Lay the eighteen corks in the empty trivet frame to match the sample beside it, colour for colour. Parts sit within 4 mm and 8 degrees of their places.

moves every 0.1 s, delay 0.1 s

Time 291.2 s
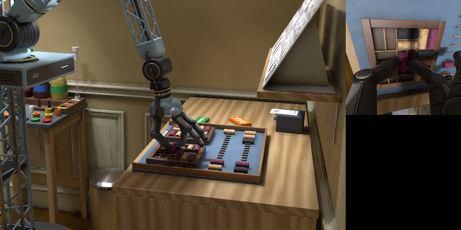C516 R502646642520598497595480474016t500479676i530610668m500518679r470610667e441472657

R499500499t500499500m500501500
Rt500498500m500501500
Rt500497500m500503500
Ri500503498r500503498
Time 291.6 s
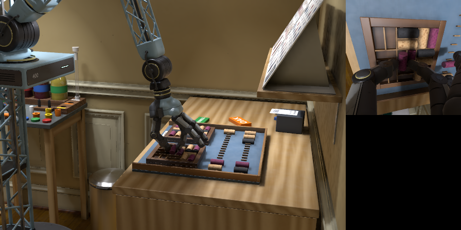C516 R502646642520598497594479474019t500477676i530610668m500519679r470610667e441472656

Rt500499500i500508494r500508494
Ri500510493r500510493
R500499500i500509494m500501500r500509494
R501493501500499500500t500498500i500507495m500503500r500507495
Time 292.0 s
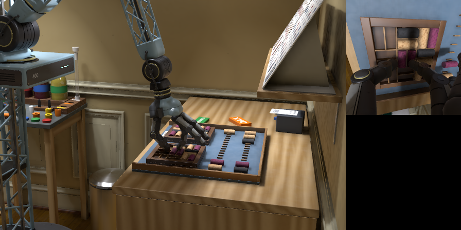C516 R502646642520598497594480474023t500475676i530619662m500522679r470619662e441472656

R504486503500496500500i500504497r500504497
R516480511499489501500i500502498
R529480519498481502500r500501499
R543487528497475502500i500501499
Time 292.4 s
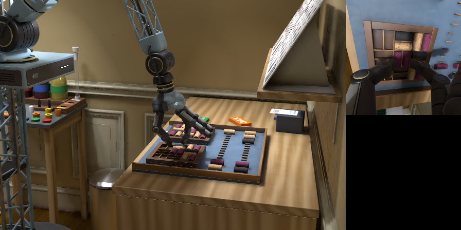C516 R506640645520598499597480485027t500474676i530623658m500524679r470624658e439469658

R550495533496472502500i500503497
R554499535495470502500r500502498
R555500537495469501500r500502498
R555499537496469500500
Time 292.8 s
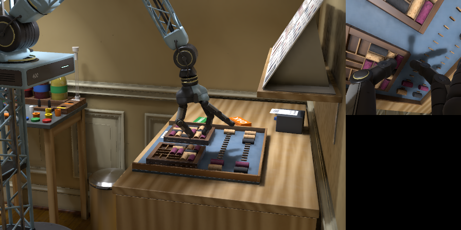C516 R527638659517599500595484527028t500473676i530623659m500525679r470623658e445474664

R555499536496470500500
R555499536496470499500
R554500537496470498500r500503497
R554500536496470498500
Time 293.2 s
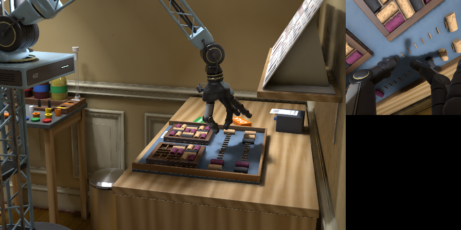C516 R550638675516599502574487566028t500473676i530622659m500525679r470623659e455485667

R552500535496471498500
R548503532497473497500
R541506527497477497500
R529512518498482497500
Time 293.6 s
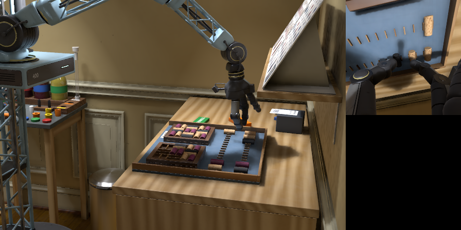C516 R572639691517599503537491592028t500473676i530622659m500525679r470622659e466504671

R518517512499486497500
R508515505500491498500
R503509501500495498500
R500504500
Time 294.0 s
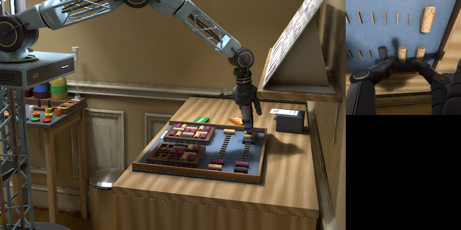C516 R577645694518598505524491597028t500473676i530622659m500525679r470622659e469511672

hold
hold
hold
R499507500
R498515500
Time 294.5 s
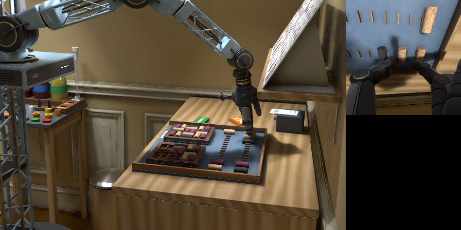C516 R577645694519598505523491597028t500473676i530622659m500525679r470622659e469512671

R498516500
R499510500
R500505500
R500504500t500502500i500502498m500497500r500502498
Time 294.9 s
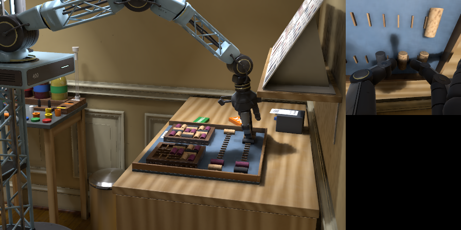C516 R577651694519598505523491597028t500473676i530622659m500525679r470622659e470515671

R500503500t500505500m500494500
Rm500494500
Rt500505500m500494499
Rt500501500m500497499
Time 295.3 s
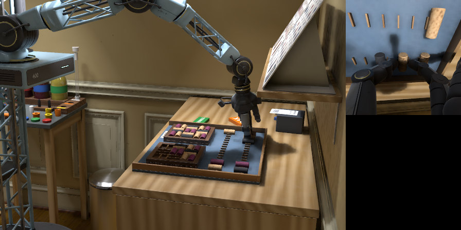C516 R577652694519598505523491597019t500477676i530621660m500519679r470621660e471516671

Rt500503499i500501499m500494498r500501499
Ri500499501r500499501
R500499500t500503499i500498502r500498502
R499492499t500503499i500498502r500498502
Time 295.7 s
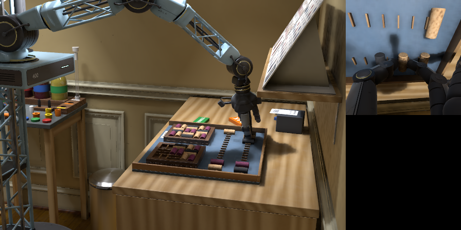C516 R577652694519598505523491597015t500478676i530620661m500517678r470620661e471516671

R497483498500500501500i500498502r500498502
R490471492501500501500i500498502
R481465484503500501500
R466472471504500502500
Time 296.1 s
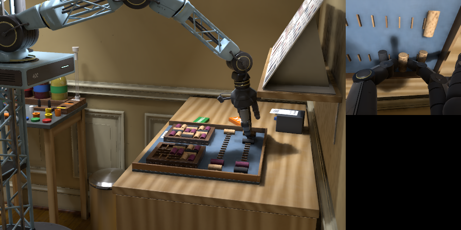C516 R575646693518598505523491597015t500478676i530618663m500517678r470617663e468510670

R453486461505500502500
R447497455505500503500
R444500454505500503500i500501499r500499501
R444501454505500503500
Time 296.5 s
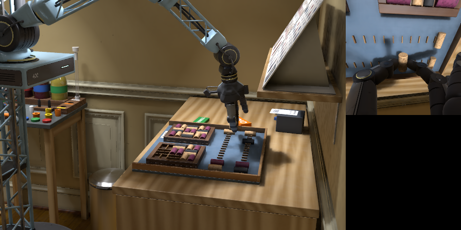C516 R555638676516598512523485596015t500478676i530615665m500517678r470617663e454494650

R444501455505500503500
R444501454505501503500
R444500454506501503500
R445500454506500503500
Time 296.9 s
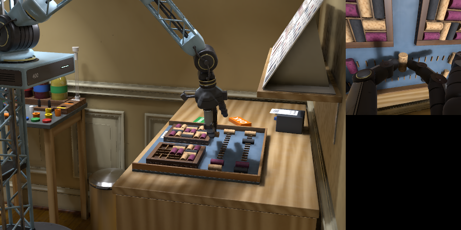C516 R535638660514598517524480595015t500478676i530613667m500517678r470617664e444488635

R447501456505500502500
R451502460504500502500
R457502465504501502500
R467505473504501502500
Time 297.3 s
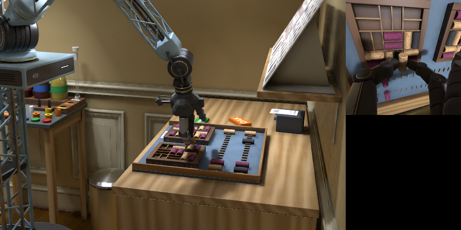C516 R514638641512596524525474593015t500478676i530613667m500517678r470616664e427485618

R476509480503500502500
R487510490
R495508496
hold
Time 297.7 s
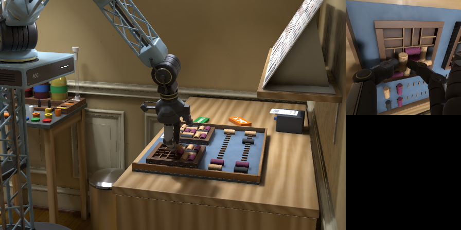C516 R503641633510596528526471592015t500478676i530613667m500517678r470616664e419487609

hold
hold
R501506500500501501500
R503512501
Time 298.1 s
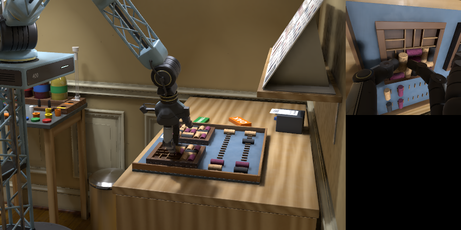C516 R503642632510596528526471592015t500478676i530613667m500517678r470616664e420487608

R503513501
R501509500i500503498m500497499
R501505500t500501500i500501499m500499500
R502502499t500499500i500499500m500501500
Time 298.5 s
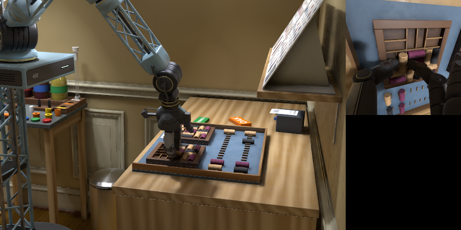C516 R503647633509596528527471592015t500478676i530614666m500517678r470616664e422491608

Ri500499501
R501501500t500499500m500501500
Rt500499500m500502500
Rt500497500m500503500
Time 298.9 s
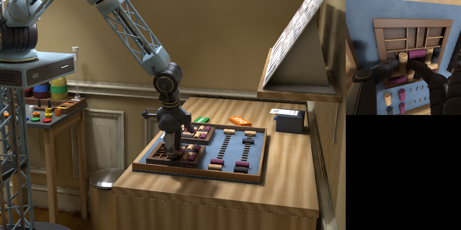C516 R504647632509596528527471592017t500477676i530614666m500518678r470616664e423491608

Rm500504501
Rt500499500
Rm500503501
hold
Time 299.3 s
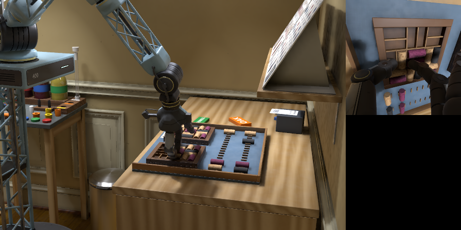C516 R504647632509596528527471592023t500475676i530613667m500521678r470616664e423491608

hold
hold
hold
hold
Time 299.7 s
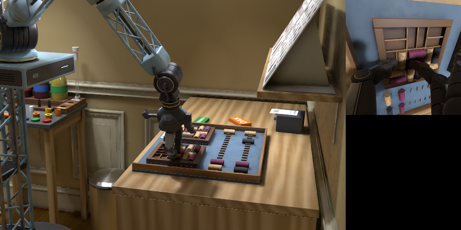C516 R504647632509596528527471592024t500475676i530613667m500522678r470616664e423491608

Rm500499500
R500499500m500500499
R501493501t500498500i500504497m500503500r500503498
R503486503i500507494m500503500r500505495
